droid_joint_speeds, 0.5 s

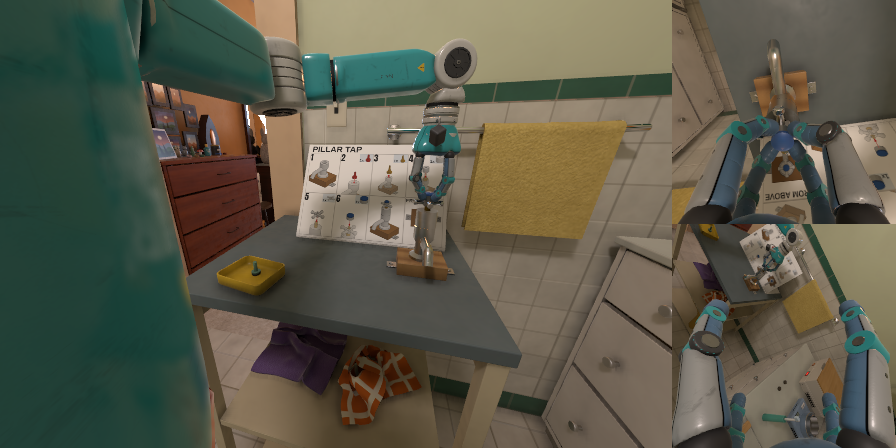R joints 34 74 26 106 -56 86 -114, 382 -349 474, 42 81 -40, 91 -41 11, 126, tips 0 -73 123, 72 0 123, 0 72 123, -72 0 123. L joints 75 58 -61 78 -92 96 -158, 542 332 173, -1 0 -100, -97 23 1, 17, tips 0 14 123, 16 0 123, 0 -16 123, -14 0 123. Torso joints 451. Head 55 19. Camera 130 76 266, 55 77 -33, 81 -58 0

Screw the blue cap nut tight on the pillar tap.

[0.00, 0.00, 0.00, 0.01, 0.00, 0.00, 0.01, 0.00, 0.000, 0.000, 0.000, 0.000, 0.000, 0.000, 0.000, 0.000, 0.000, 0.000, 0.000, 0.000, 0.08, 0.15, 0.08, 0.23, 0.01, 0.03, 0.34, 0.64, 0.000, 0.042, 0.003, 0.043, 0.000, 0.004, 0.000, -0.043, 0.004, -0.047, 0.000, 0.004, 0.000, 0.00, 0.00]
